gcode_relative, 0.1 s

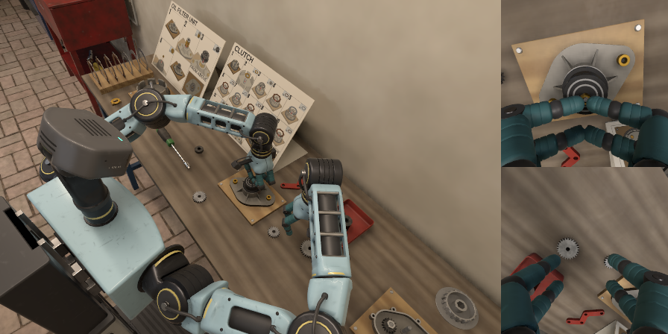R 395 -318 140, 0 0 -100, -55 84 0, 55, tips 18 -36 131, 19 35 131, -19 35 131, -19 -35 131. L 477 -97 68, 0 0 -100, 37 93 0, 1, tips 19 9 108, 19 -8 108, -19 -6 108, -19 7 108. Base. Camera -21 -451 850, 51 40 -76, 66 -75 5

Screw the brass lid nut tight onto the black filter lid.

T2 G91 G1 X-2.9 Y-3.3 Z0.0 A0.2 B0.1 C-11.5 S0.0
